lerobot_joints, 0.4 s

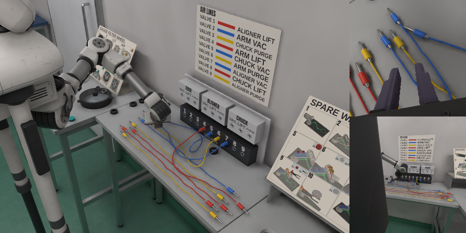R joints -35 105 115 123 115 99 -148, 691 0 63, 36 61 -71, 86 -51 -1, 23. Torso joints 687. Camera -101 -963 917, 57 60 -55, 72 -69 -1
{"j1.pos": -34.9, "j2.pos": 105.2, "j3.pos": 115.2, "j4.pos": 122.7, "j5.pos": 114.7, "j6.pos": 98.7, "j7.pos": -148.3, "grip.pos": 21, "t1.pos": 687.4}

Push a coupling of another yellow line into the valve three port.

{"j1.pos": -39.2, "j2.pos": 103.0, "j3.pos": 115.2, "j4.pos": 121.4, "j5.pos": 108.1, "j6.pos": 103.7, "j7.pos": -158.9, "grip.pos": 21, "t1.pos": 687.4}
